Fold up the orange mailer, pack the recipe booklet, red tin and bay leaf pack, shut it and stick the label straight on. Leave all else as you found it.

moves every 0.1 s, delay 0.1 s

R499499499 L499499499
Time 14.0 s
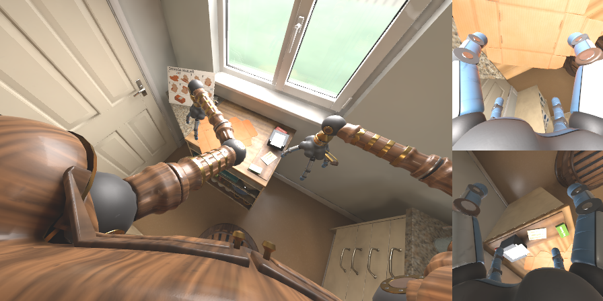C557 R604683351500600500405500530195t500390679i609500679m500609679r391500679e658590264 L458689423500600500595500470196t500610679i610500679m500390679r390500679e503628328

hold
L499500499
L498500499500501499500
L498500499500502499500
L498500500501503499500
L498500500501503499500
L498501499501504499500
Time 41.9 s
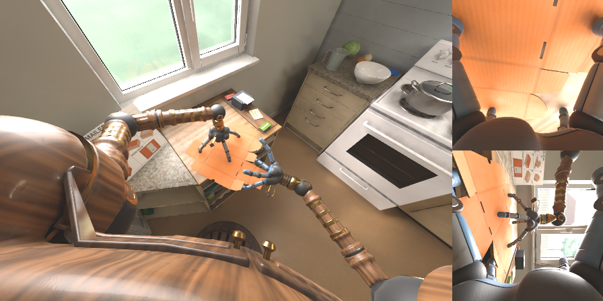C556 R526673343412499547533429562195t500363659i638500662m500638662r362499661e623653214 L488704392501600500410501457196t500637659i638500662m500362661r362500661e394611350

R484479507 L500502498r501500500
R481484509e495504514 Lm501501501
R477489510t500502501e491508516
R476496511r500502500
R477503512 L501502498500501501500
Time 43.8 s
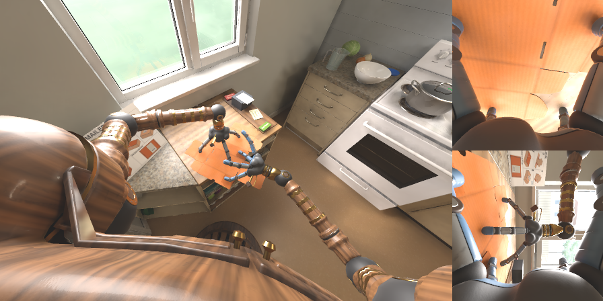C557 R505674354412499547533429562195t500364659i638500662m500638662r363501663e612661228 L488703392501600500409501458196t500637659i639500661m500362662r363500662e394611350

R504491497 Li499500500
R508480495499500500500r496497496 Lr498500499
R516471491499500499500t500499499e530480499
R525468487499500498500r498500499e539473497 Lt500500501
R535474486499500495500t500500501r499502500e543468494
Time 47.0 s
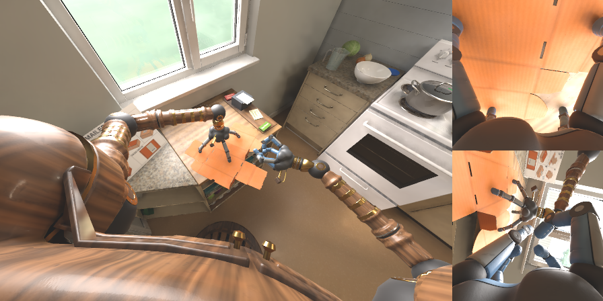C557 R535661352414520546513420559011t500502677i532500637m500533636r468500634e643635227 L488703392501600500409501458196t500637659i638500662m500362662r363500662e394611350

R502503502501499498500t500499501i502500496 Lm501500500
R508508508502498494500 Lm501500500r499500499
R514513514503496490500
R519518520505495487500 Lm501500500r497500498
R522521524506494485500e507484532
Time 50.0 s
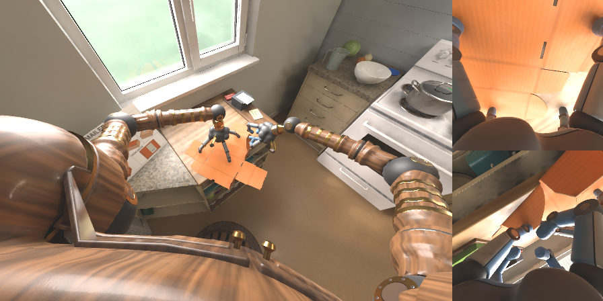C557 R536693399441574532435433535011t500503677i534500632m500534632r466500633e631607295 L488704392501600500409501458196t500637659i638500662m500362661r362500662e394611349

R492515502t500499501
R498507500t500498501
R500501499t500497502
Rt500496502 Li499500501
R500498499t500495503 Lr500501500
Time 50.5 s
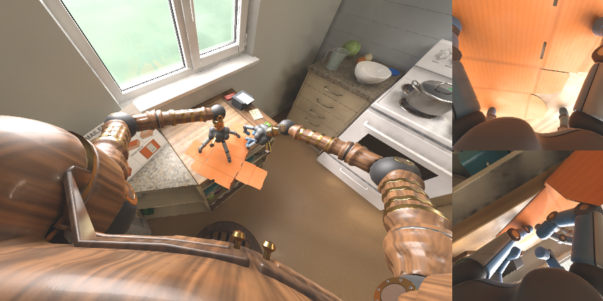C557 R533698400441574532435433535011t500503677i534500632m500534632r466500633e629610296 L488704391501600500409501458196t500637659i640500660m500362661r361500661e394611349

R501494499t500495503 Li498500501r501501500
R501493498t500495503 L499497499m501501501
L497488501501502500500i498500501e499491504
L492480507502505498500
R500499499 L485474515502509495500
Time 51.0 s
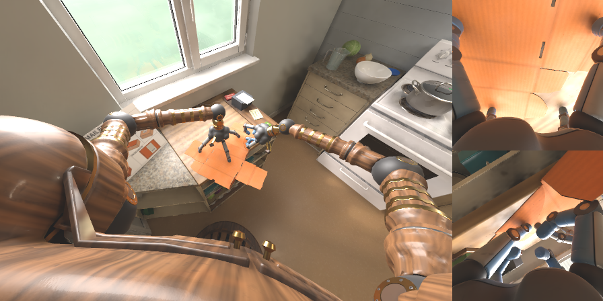C557 R533696400441574532435433535015t500499679i534500632m500534632r466500633e630609295 L487700392502600501409502460196t500636659i638500662m501362662r364500662e391608349

L481474519502511493500t500501500m499500500
R500499499 L480475520503511492500m499499499
L485481515502509494500
Rt500499500 L493491507501504497500
hold
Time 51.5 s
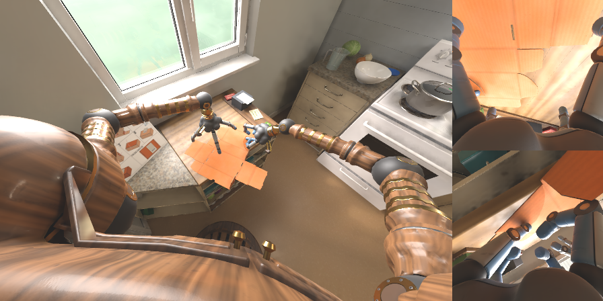C557 R533696400441574532435433535016t500499679i534500632m500534632r466500633e630609296 L479689402513599503404514477196t500637659i638500662m500362662r364500663e381603345

L501499499
hold
Rt500499501
Lt500492506i496500504m500505504r503499503
Lt500461524i476499516m500525517r523499516
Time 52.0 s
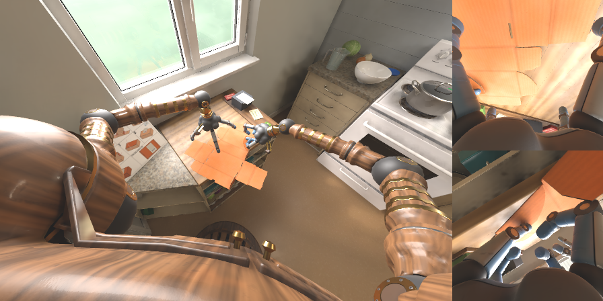C557 R533696400441574532435433535015t500499679i534500632m500534632r466500633e630609296 L478689402514599503404514477196t500637659i638500662m500362661r364500663e381603345

Rt500499500 Lt500422531i433497529m500567529r565497528
Rt500499500 Lt500391518i412495525m499588525r589497525
Rt500500499 Lt500379485i419496513m499580513r580497513
Rt500500501 Lt500410471i452498502m499548502r548499502
Rt500501500 Lt500449473i479499499m500521499
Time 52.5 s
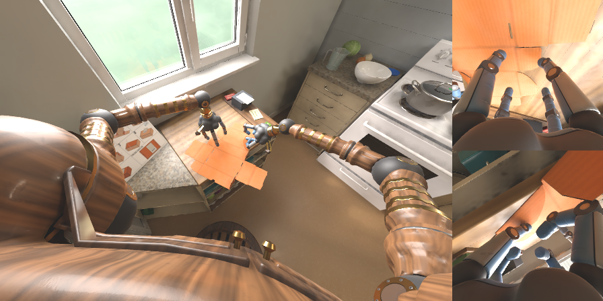C557 R533696400441574532435433535015t500500678i534500632m500534632r466500633e630609296 L478689402514599503404514477035t500504681i549495691m499450691r451497692e381603345

Rt500500501 Lt500487491i492500498m500508499r508500499
Rt500498501 Lt500503502i484502489m501516489r516501489
Rt500498501 Lt500515511i490504470m501510470r510502470
Rt500502499 Lt500520512i495504451m501505450r505503450
Rt500500499 Lt500518511i506503455m501494451r490502453
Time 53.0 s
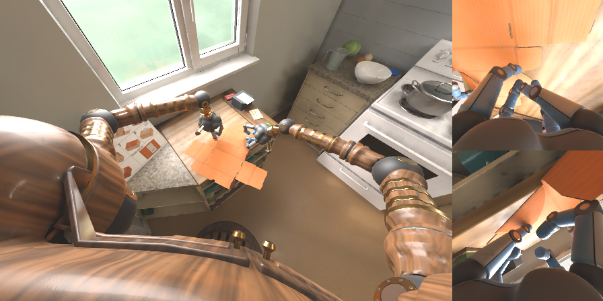C557 R533696400441574532435433535014t500501679i534500632m500534632r466500633e630609296 L478689402514599503404514477000t500479666i522498671m499470676r478498671e381603345

Rt500498501 Lt500518511i511502475m501500466r489501475
Rt500498501 Lt500508504m500493490
Rt500496502 Li506500497m500496496r495500496
Rt500496501 Lt500503502i504500496
R498498499 L500499501500502499500i502500496
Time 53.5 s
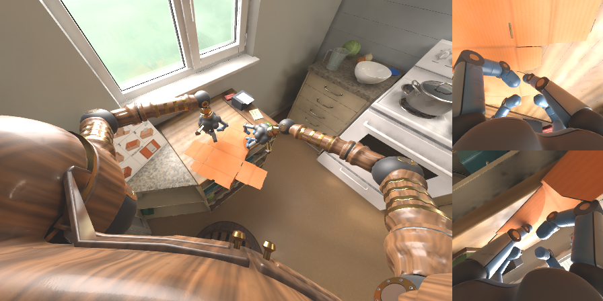C557 R533696400441574532435433535013t500501678i534500632m500534632r466500633e630609296 L478689402514599503404514477014t500500678i533500635m500466634r467500634e381603345

R495496500 L500498504500505497500
R491494501t500499501 L499496509499508494500
R488493501500499500500t500499501e492495510 L498495513499512492500e498501499
R486495500t500499501 L497495516499514490500e500501500
R486499498 L497494517499514490500
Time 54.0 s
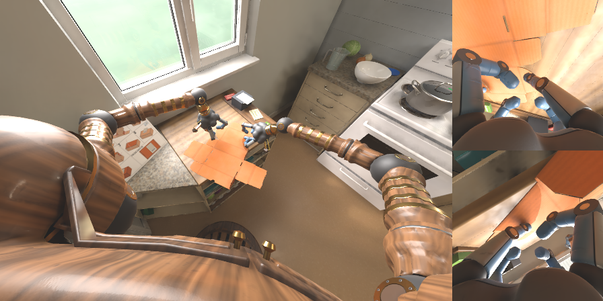C557 R529694401441574531434433535016t500499679i534500632m500534632r466500633e628606299 L478687407523597499403523491015t500500679i534500632m500465632r465500632e380603344

R485501495 L498494517499514489500
R485502494t500500501 L498494517499515489500
R486503494 L498495516499515490500
R487504494t500501500 L498495517499514490500
R490505496t500502498 L497495518499514490500
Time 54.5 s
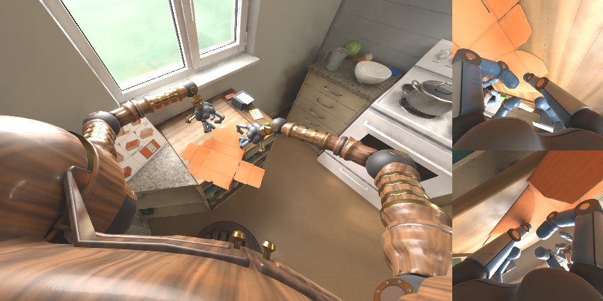C557 R521695399441574531434433535016t500499680i534500632m500534632r466500633e625607301 L477685416540591487411542516015t500500679i534500632m500465632r465500632e384606345

R495507497t500503498 L498495518499515490500e523501513
R499509498t500500499 L500500518499514489500e530502517
R501508499t500497501 L503508519498512488500
R501508499t500493503 L505517517497509489500
R501509499t500492505 L507523514497505491500
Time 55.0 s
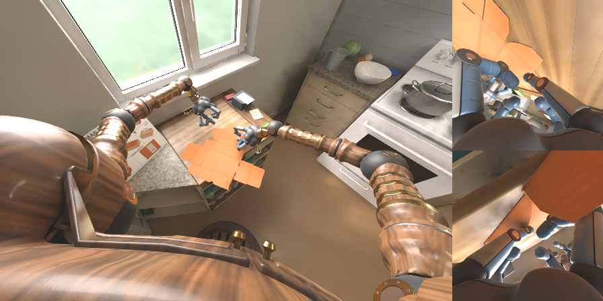C557 R519699399441574531435433535007t500508674i534500632m500534632r466500633e623610301 L478686427554579472429561535015t500500679i534500632m500465632r465500632e401609353

R500509499t500490506 L507520509498501494500
Rt500487508 L504510503
Rt500484510 L500501500501500500500
R499504499t500482511
Rt500480512
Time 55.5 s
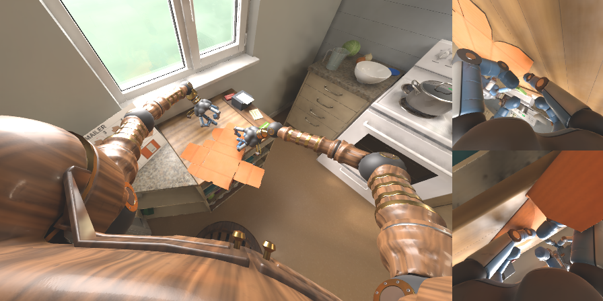C557 R519701399441574532435433535002t500512670i534500632m500534632r466500633e623611301 L479692430559574468435567535015t500500679i534500632m500465632r465500632e409611356

Rt500478513 L498502497500498500500
Rt500476514 L494507494500495500500
Rt500474514 L489510492500493500500
Rt500474514 L487512490500493500500
Rt500468515 L487512491500493500500e483509487
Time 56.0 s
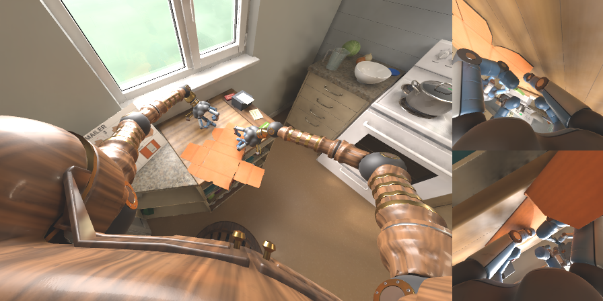C557 R519700399440574532435432535005t500510673i534500632m500534632r466500633e623611301 L476696428561574473432567530015t500500679i534500632m500465632r465500632e402616350

Rt500471514 L490511492500494500500
Rt500470514 L494506494501495500500
Rt500468515 L501503495
Rt500466515 L506500496
Rt500465516 L508500496
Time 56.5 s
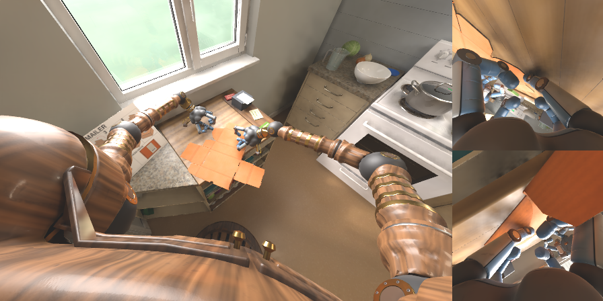C557 R519699400440574532435432534007t500508674i534500632m500534632r466500633e623610302 L473700426563574478430567525015t500499678i534500632m500465632r465500632e396619346

Rt500463516 L507499497
Rt500463516 L506498497
Rt500462516 L506496497
Rt500460515 L505494497
Rt500459516 L506491497t500496498
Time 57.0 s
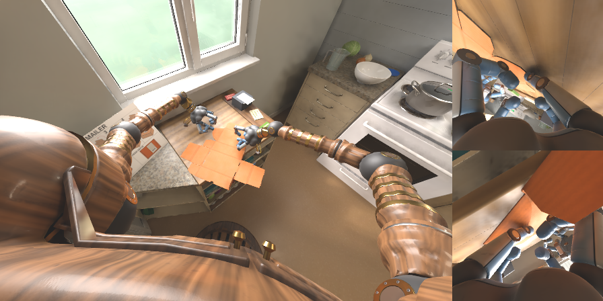C556 R519699400440573532435432534009t500506675i534500632m500534632r466500633e624610302 L474698425563575479430566525019t500504681i534500632m500465632r465500632e395619345

Rt500458516 L506488496t500494497
Rt500461516 L508486496t500493496
L510485495t500491495e499494504
Rt500459515 L513486494t500490495
L515488493t500491495
